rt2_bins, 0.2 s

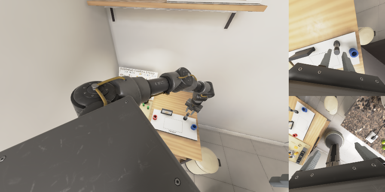R 352 -160 536, 0 0 -100, 0 -100 0, 110. L 643 231 137, 0 0 -100, 20 -98 0, 34. Base. Head 58 49. Camera 92 67 835, 35 56 -75, 85 -53 0

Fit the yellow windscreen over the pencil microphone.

0 128 128 128 128 128 128 0 122 132 137 128 128 128 121 128 128 128 128 128
